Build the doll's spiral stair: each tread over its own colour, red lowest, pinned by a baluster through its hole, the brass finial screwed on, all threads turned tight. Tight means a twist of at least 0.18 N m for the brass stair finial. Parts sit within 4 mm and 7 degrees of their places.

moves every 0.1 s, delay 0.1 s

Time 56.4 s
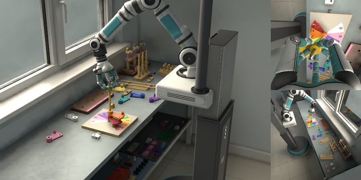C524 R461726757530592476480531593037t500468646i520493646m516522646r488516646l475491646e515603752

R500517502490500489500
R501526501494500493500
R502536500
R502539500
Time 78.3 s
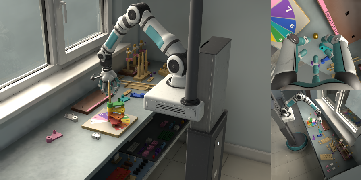C524 R462757813508600505547492588059t500462647i536489647m522530647r478530646l464488646e506621760

R526521527497496505500
R521520520498497504500
R516517514499498503500
R510513508500498502500
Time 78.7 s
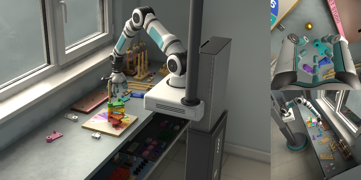C524 R472767823501600500542499591059t500462647i536489647m522530647r478530646l464488646e511628769

R505508503
R501504500
R500500500500500500500
hold
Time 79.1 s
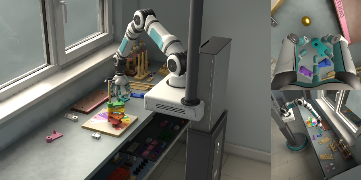C524 R474770825500600500540500592059t500462647i536489647m522530647r478530646l464488646e511630770

hold
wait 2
R500499498
R500499497
hold
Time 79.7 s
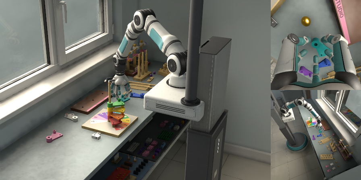C524 R474770825500600500540500592059t500462647i536489647m522530647r478530646l464488646e511630770

hold
hold
R500502500t500503500i497501500m498497500r502498500l502501500
R500507499t500507500i493502500m496494500r504495500l506502500
R500513499t500510500i490503500m494491500r506492500l509503500
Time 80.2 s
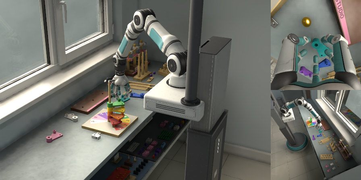C524 R474771825500600500540500592056t500464647i534489647m521529647r479529646l465488646e511631770

R500516499t500511500i489503500m493490500r506491500l510504500
R501514499t500511500i489504500m493490500r507490500l511504500
R501509499t500511500i489504500m493491499r507490500l511504500
R501504500t500505500i495502500m496495499r503496500l509503500
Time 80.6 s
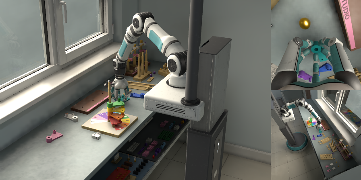C524 R474777824500600500540500592030t500477647i522493647m513518647r486519647l477493647e510635772

Rt500501499i497501499m499498499l501500499
Rt500505497i495501497m496494497r504494496l505502497
Rt500509496i491503495m493491494r506490494l510503494
Rt500510495i489504494m492489493r508488493l513504493
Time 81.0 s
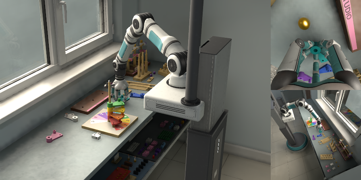C524 R474778825500600500540500592027t500478647i519494647m512517647r487518647l479493647e510636772

R501498499t500510495
R501491498
R500482497
R498470489500501500500
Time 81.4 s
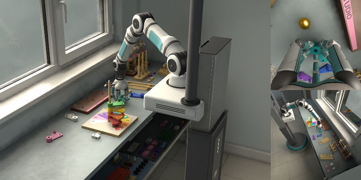C524 R474776824500600500540500592025t500479647i518494646m512516647r488518647l479493646e510633771

R497461480500502500500
R496455473500502500500
R496454469500502500500
R495455468500503500500r506488494
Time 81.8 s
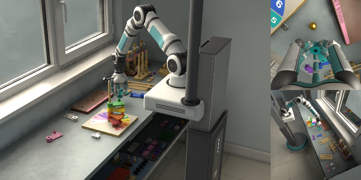C524 R472759815500600500543500591025t500479647i518494646m512516647r488518647l479493646e512616760

R495455468500503500500
R495456467499503500500
R495456466499504499500
R495457466
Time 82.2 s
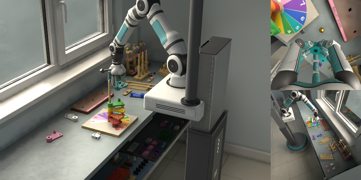C524 R470740801500600500547500588025t500479647i518494646m512516647r487518647l479493646e517601746

R495457465500503500500
R495458464
R495458464499502500500
R495460463
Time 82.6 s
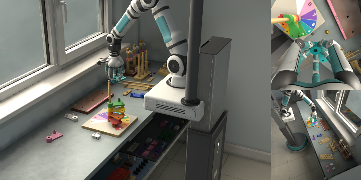C524 R467721785500600501550499587025t500479647i518494646m512516647r487518647l479493646e525590731

R495462462499500500500i491505495r506487493
R494465462499498500500
R494470463499497500500
R495479467499497500500
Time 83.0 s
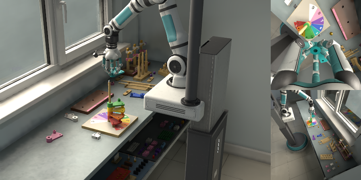C524 R464705769500600501549500587026t500479647i518494646m511516647r487518647l479493646e534584719

R496488472500497500500
R498496481500497500500
R499501489499498500500
R500502495499499500500
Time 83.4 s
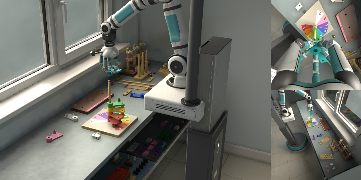C524 R463701758500600501545499589026t500479647i518494646m511516647r487517647l479493646e536583715

hold
hold
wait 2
R502499502
hold
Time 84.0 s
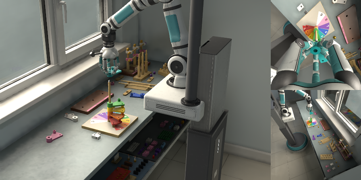C524 R462702757500600500545500589026t500479647i518494646m511516647r487517647l479493646e536583715

hold
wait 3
Ri491503495m494490494r506487493l513505493
hold
hold
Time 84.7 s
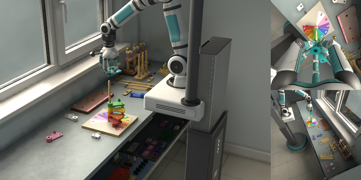C524 R463702757500600500545500589026t500479647i518494646m511516647r487517647l479493646e536583715

R500505500500502500500
R498511500500503500500
R498514500500503500500
R499513500
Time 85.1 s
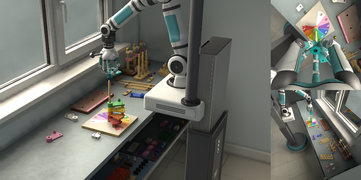C524 R462705757500600500548500588025t500479647i518494646m512516647r487517647l479493646e533584716

R501511500
R502509500
R502508500
R501509500
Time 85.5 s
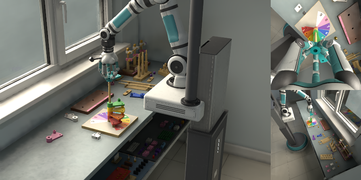C524 R461710757500600500548500588025t500479647i518494646m512516647r487517647l479493646e531585718

R501510500t499510495i492504496m494490495r505486493
R501511501
R502509501
R502507500
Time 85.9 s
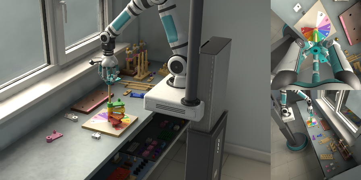C524 R461714757500600500548500588026t500479647i518494646m512516647r487517647l479493646e529586719

R502503500500500500500
hold
hold
Rt500497499i494503497m501502500r499502500l508503496
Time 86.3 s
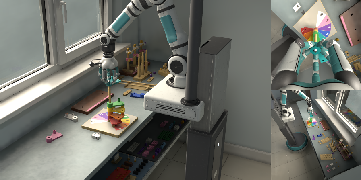C524 R461716757500600500548500588026t500479647i518494646m512516647r487517647l479493646e528586719

hold
Rt500497499m501502500r498502500
R501500501t500496500m502502500r498501500
Rt500496500i493502497r498501500
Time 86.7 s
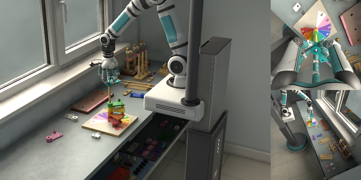C524 R461716757500600500548500588032t500475646i519494646m513519647r485520647l479494646e528586719

Rt500496500i495501498m502502500r498502500l506502498
hold
hold
R502499501
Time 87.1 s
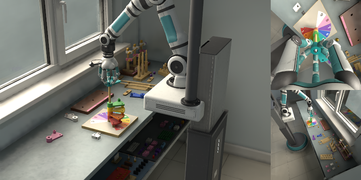C524 R461716757500600500548500588038t500471646i519494647m515521647r484522647l479493647e527586720

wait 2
R501503500502500499500
R501507500505500497500
R501509499508499495500
R501510499511499494500
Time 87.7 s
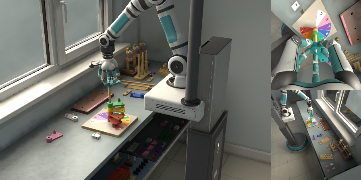C524 R461719757504600505548494587038t500471646i519494647m515521647r484522647l479493647e525587719

R500511498514499493500
R500513498515499492500
R500513498515499492500
R500513498516499492500
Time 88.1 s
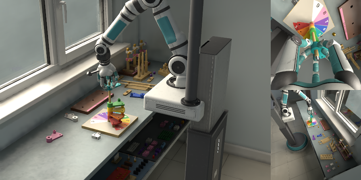C524 R461724757515596525545471585038t500471646i519494647m515521647r484522647l480494647e517590717

R500513498516500492500
R500514499514500493500
R501521500509500496500
R501528500505500498500
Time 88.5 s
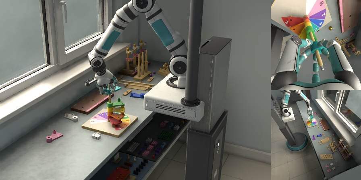C524 R461730756525586545540449576038t500471646i519494647m515521647r484522647l479494647e505597715

R502529501
R502524501
R502516501
R501510501
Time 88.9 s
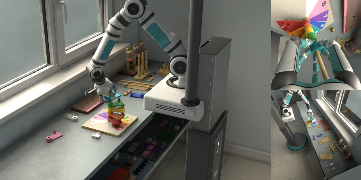C524 R461742756526584548539446574038t500471646i519494647m515521647r484522647l480494647e497603716

R501505501
hold
hold
Rt500496501i496501499m501502500r499502500l505501499
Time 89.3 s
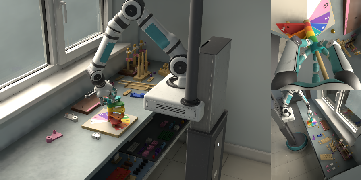C524 R461744756526584548539446574041t500469646i519495646m516522647r483523647l479495647e497604716

Rt500499500i499500499m500501500r500501500l502500499
Ri501500500m500499500r500499500l500499500
Rm501500500r500499500l499500500
Ri501500500r499501500l499500500
Rt500499500i501499500m501502500
Rt500497500i503499500m502503500r498503500l497499499
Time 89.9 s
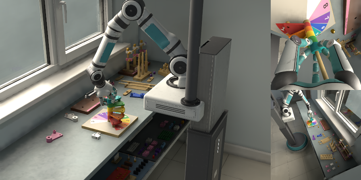C524 R461744756526584547539446575041t500470646i520494646m516522647r483523647l477494647e497604716

R502497500t500493500i509497500m505507500r496506500l491497499
R501491500t500491501i513495500m505508500r496507500l486495500
R500483499i513495500l489496500
R497478492t500497500l494497500
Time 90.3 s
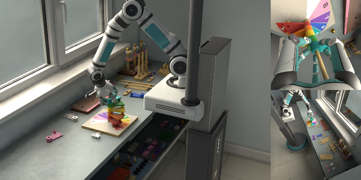C524 R461741756525584547539446575057t500462646i529491646m521529647r479529647l468491646e499601715

R494476485t500501500
R490477479t500502500
R487482479499499500500
R478493485497495497500
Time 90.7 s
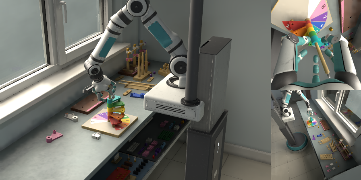C524 R457732749525584547539446575059t500462646i536488646m522531647r478530647l464489646e503598710

R470503496495490495500
R469511517494488495500
R473513536493488497500
R483513548492489497500
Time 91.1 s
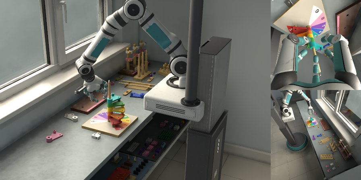C524 R444734751524586545524450583059t500462646i536488646m522531647r478530647l464489646e495604714

R492512552492488498500
R501512553492486498500
R508511552492485498500
R514510550492485497500
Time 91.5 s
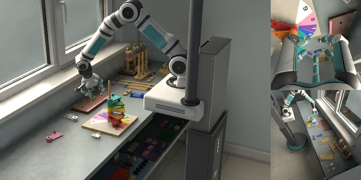C524 R441740773520590538505461592059t500462646i536488646m522531647r478530647l464489646e494609728

R517509548491484497500
R520509545491484498500
R523509542492484498500
R525508540493483499500
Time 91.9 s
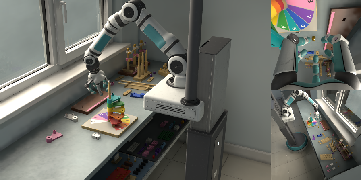C524 R448745794516594529482474595059t500462646i536488646m522531647r478530647l464489646e499612740

R527507538493483499500
R529507536493483499500
R530508535493483499500
R531508534493483499500
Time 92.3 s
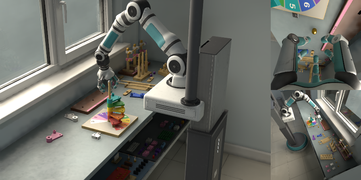C524 R460748810511597522458485589059t500462646i536488646m522531647r478530647l464489646e505613751

R533508533493483499500
R536509532493483500500
R538510531494483500500
R540510531494483501500
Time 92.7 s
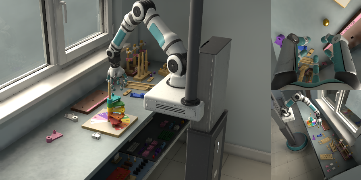C524 R475753825507599513436494577059t500462646i536488646m522531647r478530647l464489646e513617762

R542511531494483501500
R544512530495484501500
R545514528495486502500
R543516524496488502500
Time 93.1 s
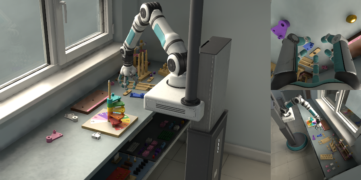C524 R493758838503600506420499560059t500462646i536488646m522531647r478530647l464489646e524623772

R539517521497489501500
R531518515497492501500
R522517509498494501500
R513514504499496500500
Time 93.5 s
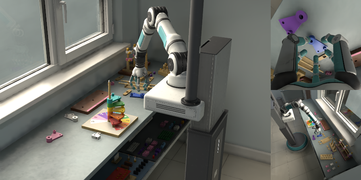C524 R508766846500600500412500548059t500462646i536488646m522531647r478530647l464489646e531631780

R505509502500498500500
R501504499
hold
hold
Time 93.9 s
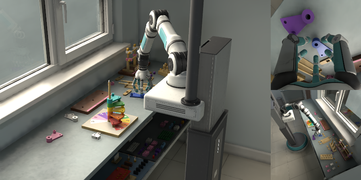C524 R510770847500600500411500545059t500462646i536488646m522531647r478530647l464489646e531633781

hold
hold
R500498498
R499498498
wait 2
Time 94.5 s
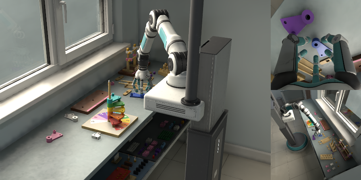C524 R510770847500600500411500545059t500462646i536488646m522531647r478530647l464489646e531633781

hold
R501503498500499500500t500503500i497501500m498496499r502497499l502501500
R500508498t500506500i494502500m496493499r504494499l506502500
R500513499t500509500i491503500m494491499r506491499l509503500
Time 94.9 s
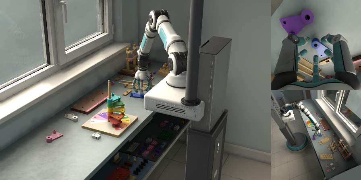C524 R510772847500600500410500544053t500465646i534489646m520528647r480528646l466489646e531634781

R500515499t500510500i490503500m493491500r507491500l510503500
R500513499t500511500i489504500m493491500r507491500l511503500
R500510499t500511500i489504500m493491500r507491500l511503500
Rt500505500i495502500m497496500r503496500l510503500
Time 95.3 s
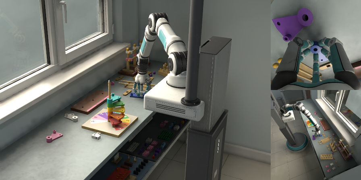C524 R510778847500600500410500544028t500478647i522493647m513518647r487518647l478493647e530638783

R501501499t500499500i495502500m500500499r499500500l501500500
Rt500504498i496501498m497496498r502496498l504501498
Rt500508497i492502496m494492496r505492496l508503496
Rt500511495i488504493m491488493r508488493l513505493
R501498498t500511495i488504493r508488493l513505493
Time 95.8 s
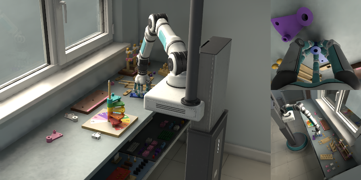C524 R510778847500600500410500544026t500478647i519494647m512517647r488518647l480493647e530639783

R500491498
R499482496501501500500
R494472486501504500500i489504494
R488465476500508500500
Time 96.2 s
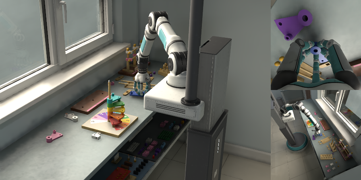C524 R509772844500600501412500547026t500479647i519494646m512517647r488518647l480494647e530632780

R484462469500511500500
R482462465499512500500
R482462463499514500500
R481462463500516500500
